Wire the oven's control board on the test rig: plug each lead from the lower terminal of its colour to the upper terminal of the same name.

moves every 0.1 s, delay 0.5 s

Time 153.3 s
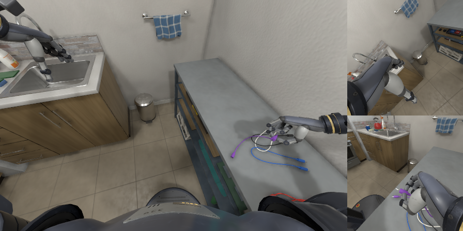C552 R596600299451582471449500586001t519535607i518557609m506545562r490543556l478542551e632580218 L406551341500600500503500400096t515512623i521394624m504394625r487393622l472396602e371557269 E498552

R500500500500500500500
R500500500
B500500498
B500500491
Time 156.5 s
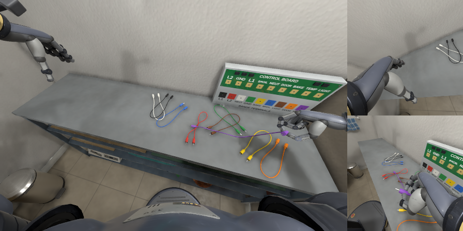C552 R598591299447582478462500592001t518534607i519557609m506545563r490544556l478542551e630582216 L406551341500600500503500400096t515512623i521394624m504394625r487393622l472396602e370557268 E498552

hold
hold
hold
hold
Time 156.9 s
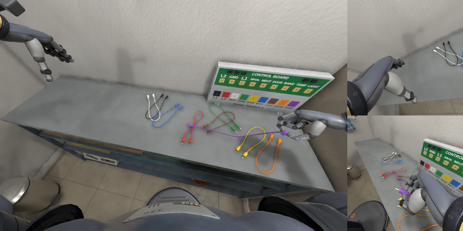C552 R598591299447582478462500592001t518534607i519557609m506545563r490544556l478542551e630582215 L406551341500600500503500400096t515512623i521394624m504394625r487393622l472396602e370557269 E498552

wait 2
Re496512505
Re494519509
Re493520510
Re493519510
Re492518511
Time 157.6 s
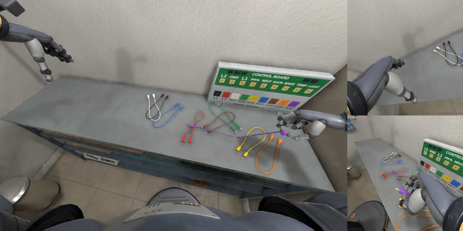C552 R598592299447582478462500592001t518534607i519557609m506545563r490544556l478542551e630581215 L406551341500600500503500400096t515512623i521394624m504394625r487393622l472396602e370557269 E498552

R505497503
R511494507500501500500
R517493511500505500500
R522494514500510500500
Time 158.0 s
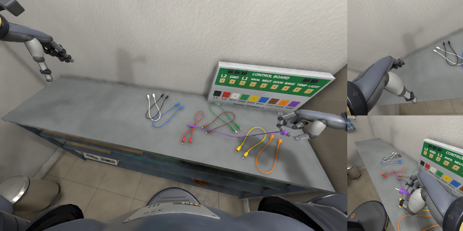C552 R598591299447582478462500592001t518534607i519557609m506545563r490544556l478542551e628588218 L406551341500600500503500400096t515512623i521394624m504394625r487393622l472396602e370557269 E498552

R524495515500514499500
R523496514500517499500
R521497513501519500500
R521499512500519500500e496508499
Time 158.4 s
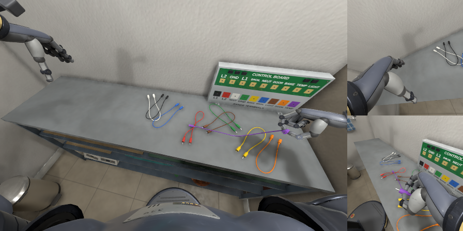C552 R600591301447582478462500593001t518534607i519557609m506545563r490544556l478542551e627591222 L406552341500600500503500400096t515512623i521394624m504394625r487393622l472396602e371557269 E498552

R522501513500519499500e496508501
R522502514500519499500
R522503514500519500500
R522503514500520500500
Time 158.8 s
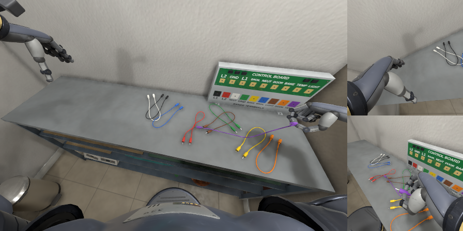C552 R610588307444582488480501598001t518534607i519557609m506545563r490544556l478542551e628590223 L406552341500600500503500400096t515512623i521394624m504394625r487393622l472396602e370557269 E498552

R522504514500520499500
R522505514500519499500t503516491i503484489l501500500
R521507514500519499500t503519489i504481487
R521508514500519499500t502515491i503484489
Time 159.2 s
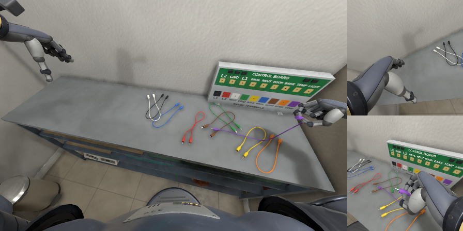C552 R619588314444582505509500600001t518534607i519557609m506545563r490544556l478542551e627592223 L406551341500600500503500400096t515512623i521394624m504394625r487393622l472396602e370557269 E498552

R521509514500519499500t502517490i504483488
R521509515500519500500
R520509515500519500500t501516491i503485490
R520510514500519499500t501514492i503486491
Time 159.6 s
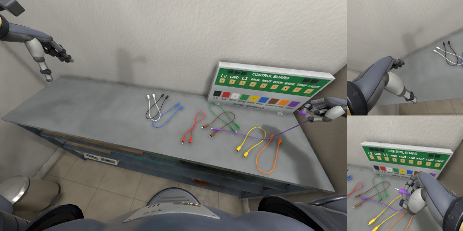C552 R629590320447583520537501593001t518534607i519557609m506545563r490544556l478542551e627593222 L406551341500600500503500400096t515512623i521394624m504394625r487393622l472396602e371557269 E498552

R520511514500519499500
R520512515500519499500
R520513515500519500500t501516491i503484489e503496508
R519514514500519500500
